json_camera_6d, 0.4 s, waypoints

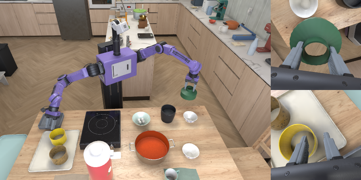R -622 270 1327, -21 98 3, -95 -21 24, 36. L 444 -13 1488, -1 79 61, -89 -29 35, 57. Base. Camera 1158, 1 -79 -62
{"right": {"position": [-0.622, 0.270, 1.327], "rotation": [-0.237, -0.018, -0.971, -0.949, -0.208, 0.236], "gripper": 0.036}, "left": {"position": [0.444, -0.013, 1.488], "rotation": [-0.454, 0.543, -0.706, -0.891, -0.286, 0.353], "gripper": 0.057}, "base": [0.000, 0.000, 0.000]}

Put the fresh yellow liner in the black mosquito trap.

{"right": {"position": [-0.621, 0.313, 1.343], "rotation": [-0.248, -0.023, -0.969, -0.947, -0.206, 0.247], "gripper": 0.036}, "left": {"position": [0.444, -0.012, 1.487], "rotation": [-0.454, 0.543, -0.706, -0.891, -0.286, 0.352], "gripper": 0.047}, "base": [0.000, 0.000, 0.000]}
